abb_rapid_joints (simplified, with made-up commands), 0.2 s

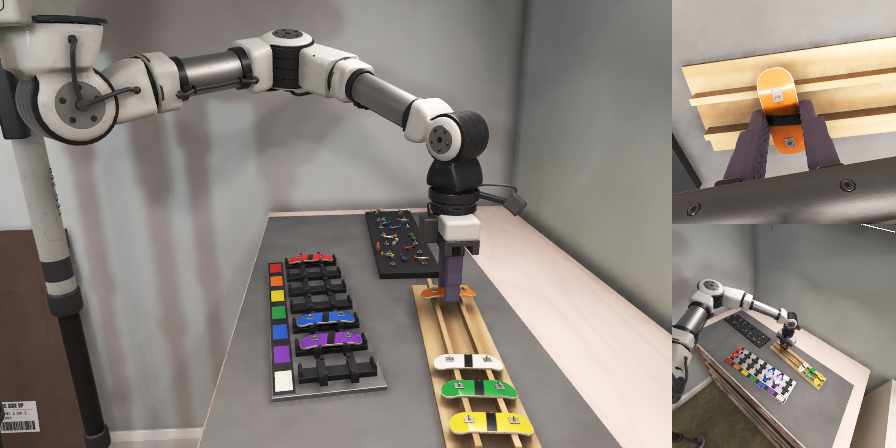R joints -35 100 107 97 82 72 -53, 759 -104 48, 0 0 -100, -10 -99 0, 27. Torso joints 609. Base. Camera 500 -749 375, 13 94 -31, 99 -15 -2
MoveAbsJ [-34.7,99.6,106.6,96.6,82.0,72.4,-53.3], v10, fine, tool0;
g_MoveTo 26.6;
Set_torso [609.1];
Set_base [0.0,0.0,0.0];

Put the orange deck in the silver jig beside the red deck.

MoveAbsJ [-37.8,102.4,104.4,100.5,80.1,73.7,-54.3], v200, fine, tool0;
g_MoveTo 21.6;
Set_base [-0.1,-0.2,0.0];
